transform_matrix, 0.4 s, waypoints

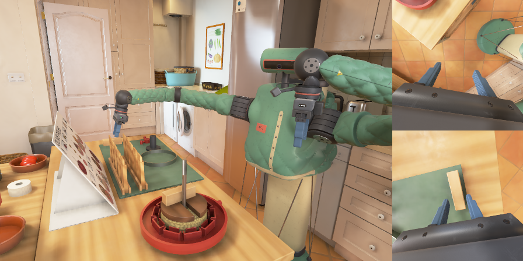R 696 -618 68, 26 -5 -96, -18 -98 0, 40. L 492 339 262, 0 0 -100, -94 -34 0, 76. Base. Camera 1151 674 476, -60 -75 -28, -79 62 2
right matrix: 0.948 -0.182 0.261 0.696 -0.176 -0.983 -0.046 -0.618 0.265 -0.002 -0.964 0.068; gripper: 0.040
left matrix: 0.340 -0.940 -0.001 0.492 -0.940 -0.340 0.004 0.339 -0.004 0.000 -1.000 0.262; gripper: 0.076
base: 0.000 0.000 0.000

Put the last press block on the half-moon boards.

right matrix: 0.950 -0.182 0.253 0.695 -0.174 -0.983 -0.051 -0.619 0.258 0.004 -0.966 0.034
left matrix: 0.340 -0.940 -0.001 0.493 -0.940 -0.340 0.002 0.339 -0.002 0.000 -1.000 0.262
